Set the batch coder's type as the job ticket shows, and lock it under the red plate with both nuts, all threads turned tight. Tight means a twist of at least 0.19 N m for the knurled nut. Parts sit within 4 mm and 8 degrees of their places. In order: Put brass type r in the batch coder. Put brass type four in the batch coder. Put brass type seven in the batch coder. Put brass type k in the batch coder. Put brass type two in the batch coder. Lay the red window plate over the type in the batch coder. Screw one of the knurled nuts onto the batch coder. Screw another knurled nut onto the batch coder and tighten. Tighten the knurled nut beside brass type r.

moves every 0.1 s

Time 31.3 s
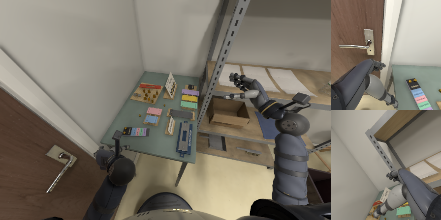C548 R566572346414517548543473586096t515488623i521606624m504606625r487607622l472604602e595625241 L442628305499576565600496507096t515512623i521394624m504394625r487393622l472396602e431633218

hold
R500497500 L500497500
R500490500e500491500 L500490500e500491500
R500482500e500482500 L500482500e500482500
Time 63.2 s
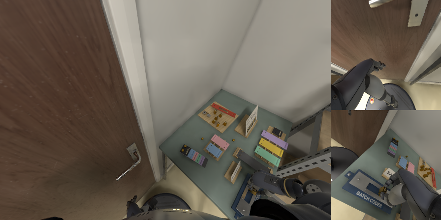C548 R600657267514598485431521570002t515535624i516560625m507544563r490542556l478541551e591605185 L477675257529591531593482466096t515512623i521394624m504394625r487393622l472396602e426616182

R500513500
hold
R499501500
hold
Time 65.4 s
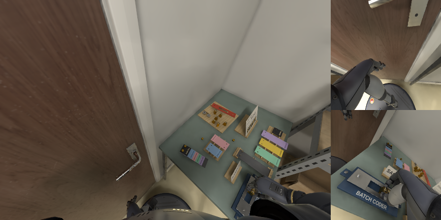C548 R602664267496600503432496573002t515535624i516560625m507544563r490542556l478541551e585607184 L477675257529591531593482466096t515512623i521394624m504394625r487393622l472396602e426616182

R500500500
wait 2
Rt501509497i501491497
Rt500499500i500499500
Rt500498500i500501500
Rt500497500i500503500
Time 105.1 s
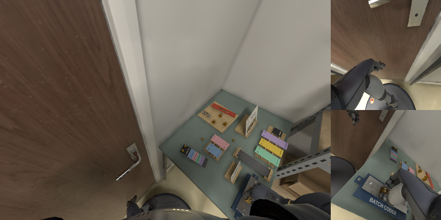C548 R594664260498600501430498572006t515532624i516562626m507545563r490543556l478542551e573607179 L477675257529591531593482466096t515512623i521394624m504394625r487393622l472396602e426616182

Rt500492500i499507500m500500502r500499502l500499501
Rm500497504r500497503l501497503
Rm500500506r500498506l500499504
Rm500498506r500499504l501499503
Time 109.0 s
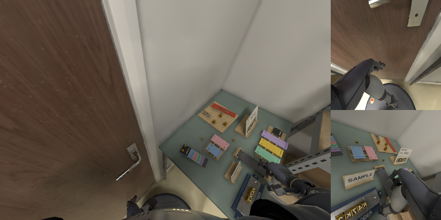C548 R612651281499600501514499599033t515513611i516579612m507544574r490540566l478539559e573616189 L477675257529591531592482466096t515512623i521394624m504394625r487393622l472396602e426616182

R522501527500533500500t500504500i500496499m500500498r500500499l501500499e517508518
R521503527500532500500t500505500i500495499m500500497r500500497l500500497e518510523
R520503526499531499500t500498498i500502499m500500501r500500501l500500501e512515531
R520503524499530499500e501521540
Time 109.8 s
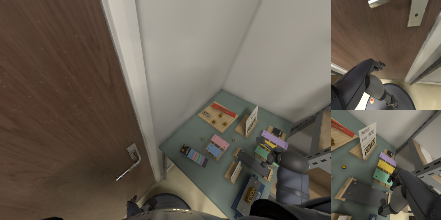C548 R628653300499600500582500558033t515513609i516580610m506543574r490540566l479539559e579628214 L477675257529591531593482466096t515512623i521394624m504394625r487393622l472396602e426616182

R503500504
hold
hold
R500500500500500500500 B500500501
R500500500 B500500509
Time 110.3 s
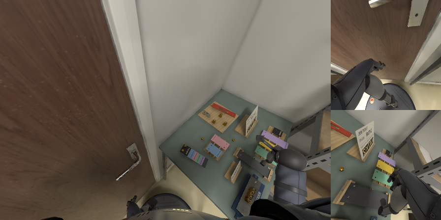C548 R629653301500600500584500554033t515513609i516580610m506543574r490540566l479539559e579628217 L477675257529591531593482466096t515512623i521394624m504394625r487393622l472396602e426616182

B500500525
R499500501 B500500542
B500500555
R498500501 L499500500 B500500563
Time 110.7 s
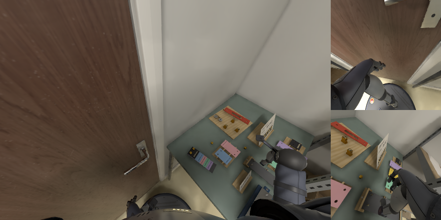C548 R629653301500600500584500554033t515513609i516580610m506543574r490540566l479539559e579628215 L477675257529591531593482466096t515512623i521394624m504394625r487393622l472396602e425616184

B500500567
B500500565
B500500557
B500500546
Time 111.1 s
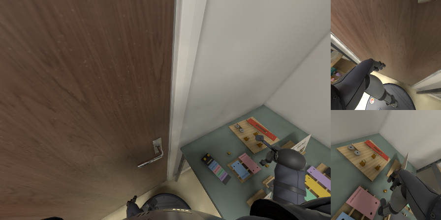C548 R629653301500600500584500554033t515513609i516580610m506543574r490540566l479539559e579628215 L477675257529591531592482466096t515512623i521394624m504394625r487393622l472396602e425616183

B500500531
R501500499 B500500515
R502500498
L501500500
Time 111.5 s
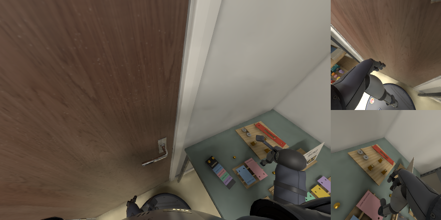C548 R629653301500600500584500554033t515513609i516580610m506543574r490540566l479539559e579628216 L477675257529591531592482466096t515512623i521394624m504394625r487393622l472396602e426616182

hold
hold
hold
R507497508
R515495516
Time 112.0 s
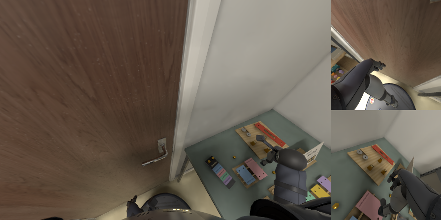C548 R630652302500600500584500554033t515513609i516580610m506543574r490540566l479539559e580628218 L477675257529591531592482466096t515512623i521394624m504394625r487393622l472396602e426616182

R524492526501500501500
R531491533
R536492539501500501500
R539496541
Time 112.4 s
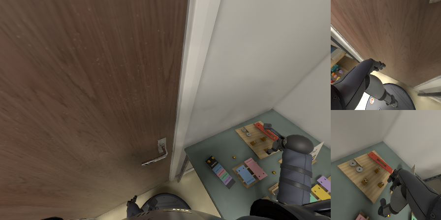C548 R643649316498600501584501554033t515513609i516580610m506543574r490540566l479539559e591627233 L477675257529591531593482466096t515512623i521394624m504394625r487393622l472396602e426616182

R539505541502500501500
R538514540
R535517538502501500500
R532516536
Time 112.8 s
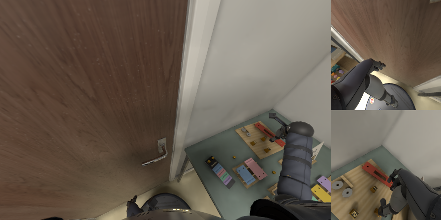C548 R658653332496600502584502554033t515513609i516580610m506544574r490540566l479539559e600621251 L477675257529591531593482466096t515512623i521394624m504394625r487393622l472396602e426616182

R527514530502500500500
R522511524
R516508517
R510506512
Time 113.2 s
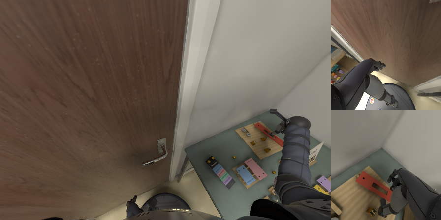C548 R670658345496600504584501554033t515513609i516580610m506544574r490540566l479539559e605614264 L477675257529591531593482466096t515512623i521394624m504394625r487393622l472396602e426616182

R505503506
hold
hold
hold
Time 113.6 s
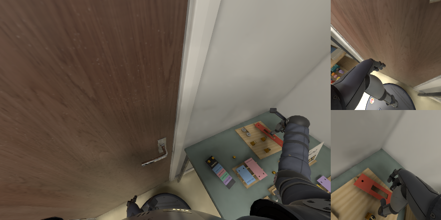C548 R671659346496600504584501554033t515513609i516580610m506544574r490540566l479539559e605613266 L477675257529591531593482466096t515512623i521394624m504394625r487393622l472396602e426616182

hold
hold
hold
R499500501
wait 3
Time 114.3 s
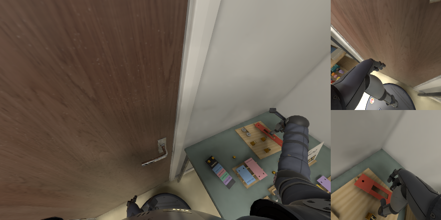C548 R671659346496600505584501554033t515513609i516580610m506544574r490540566l479539559e605613266 L477675257529591531593482466096t515512623i521394624m504394625r487393622l472396602e426616182

R500508501501500500500
R501517502
R500521502
R500519502
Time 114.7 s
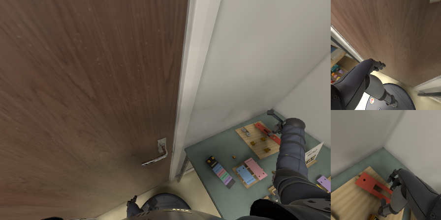C548 R671664347496600505584500554033t515513609i516580610m506544574r490540566l479539559e605613267 L477675257529591531593482466096t515512623i521394624m504394625r487393622l472396602e426616182

R499516501
R499512501
R500506500
hold
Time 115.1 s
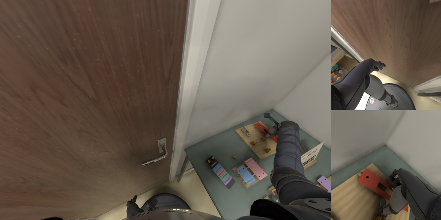C548 R671671348496600505584500554033t515513609i516580610m506544574r490540566l479539559e604612268 L477675257529591531593482466096t515512623i521394624m504394625r487393622l472396602e426616182

hold
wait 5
Rt501506497i501495497
hold
Rt501505498
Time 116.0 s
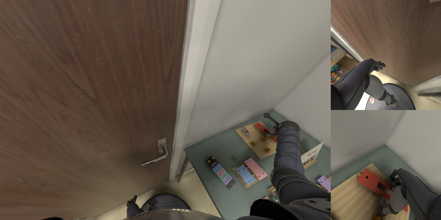C548 R671671347496600505584500554027t516518607i516576608m506544574r490540566l479539559e604612268 L477675257529591531593482466096t515512623i521394624m504394625r487393622l472396602e426616182

Rt501505500i501495500
Rt500502500i500498500
Rt500506498i500494498m500500497r500500497l500500498
Rt500510497i501490496l501500497
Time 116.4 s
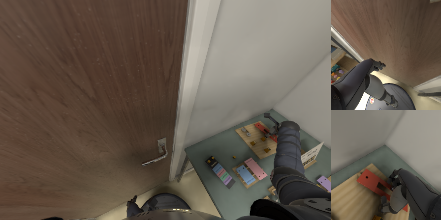C548 R671670348496600505584500554025t516519607i516575608m506544574r490540566l479539559e604612268 L477675257529591531593482466096t515512623i521394624m504394625r487393622l472396602e426616182

Rt501511497i502489496m500500497r500500497
R500500500i502488496m500500497r500500497l501501497
Rm500500497r500500497
Rm500500497l500500498
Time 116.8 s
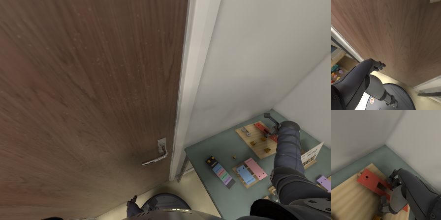C548 R671670348496600505584500554025t517519607i517575608m506544570r490540562l479540556e604612268 L477675257529591531593482466096t515512623i521394624m504394625r487393622l472396602e426616182

Rm500500497r500500497l500500498
hold
R500499500m500500497r500501497l500501498
R500496500
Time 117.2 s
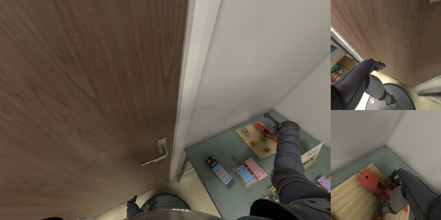C548 R671670347496600505584500554025t517519607i517575608m506544566r490541558l479540553e604612268 L477675257529591531593482466096t515512623i521394624m504394625r487393622l472396602e426616182

R500488500t500512497m500500497l500501498
R500478500m500501498r499501498
R497468496
R492459490
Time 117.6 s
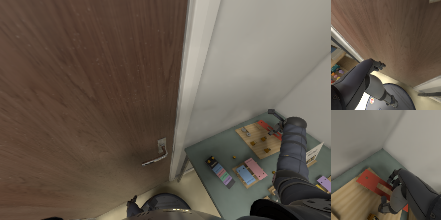C548 R670659346496600506584500554025t516519607i517575608m506545563r490542556l478541551e605613266 L477675257529591531593482466096t515512623i521394624m504394625r487393622l472396602e426616182

R484459481m500501499r500502499l500501500
R475463472500500500500
R470467467
R470469465
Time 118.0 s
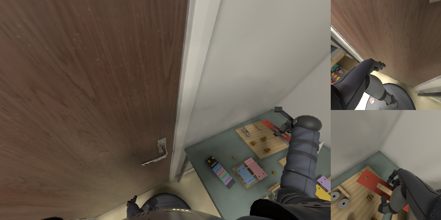C548 R660643334497600506584499554026t516519607i517575608m506545563r490543556l478542551e603619253 L477675257529591531593482466096t515512623i521394624m504394625r487393622l472396602e426616182

R470471465500495500500
R470473466500487499500
R471480466500480498500
R471490466501475498500
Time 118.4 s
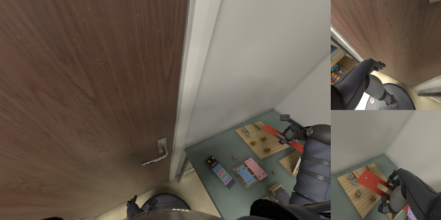C548 R647633319499600507571496571026t516519607i517575608m506545563r490543556l478542551e600622237 L477675257529591531593482466096t515512623i521394624m504394625r487393622l472396602e426616182

R470499466502473498500
R470504466502473498500
R471507467503473498500
R472509467503473498500
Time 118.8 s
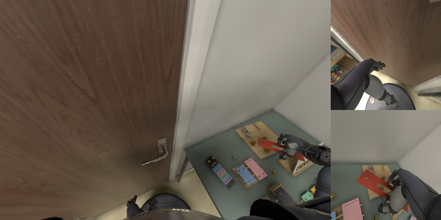C548 R636634307499600509541492591026t516519607i517575608m506545563r490543556l478542551e594622216 L477675257529591531593482466096t515512623i521394624m504394625r487393622l472396602e426616182

R472511466503473499500
R472511466503473499500
R472511467504474499500
R472511467504474500500
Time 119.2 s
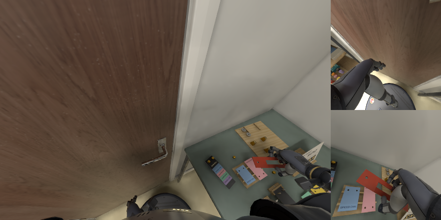C548 R621640290497599514497486599026t516519607i517575608m506545563r490543556l478542551e587616197 L477675257529591531593482466096t515512623i521394624m504394625r487393622l472396602e426616182

R473510467504473500500
R473511467503473500500
R473511467503474501500
R473511468503474502500
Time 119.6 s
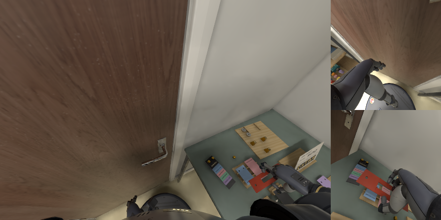C548 R609644276491598517459481589026t516519607i517575608m506545563r490543556l478542551e582610185 L477675257529591531593482466096t515512623i521394624m504394625r487393622l472396602e426616182

R475510470503476502500
R478509474503479501500
R482507479502483501500
R488505485501488502500
